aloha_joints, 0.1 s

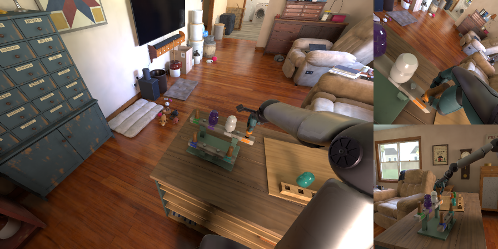R joints -1 26 12 92 -19 26 19, 629 110 211, 1 1 -100, 100 9 1, 18, tips 15 32 123, 24 63 125, 7 66 125, -10 43 56, -22 42 51. Torso joints 625. Base. Camera 18 188 735, 66 30 -69, 41 -91 0
[-0.018, 0.447, 0.212, 1.606, -0.324, 0.456, 0.338, 0.18, 0.015, 0.032, 0.123, 0.024, 0.063, 0.125, 0.007, 0.066, 0.125, -0.010, 0.043, 0.056, -0.022, 0.042, 0.051, 0.625, 0.000, 0.000, 0.000]

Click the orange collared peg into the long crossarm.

[-0.036, 0.447, 0.186, 1.645, -0.342, 0.392, 0.374, 0.03, 0.018, 0.058, 0.112, 0.022, 0.051, 0.120, 0.006, 0.048, 0.116, -0.010, 0.044, 0.056, -0.021, 0.042, 0.051, 0.625, 0.000, 0.000, 0.000]
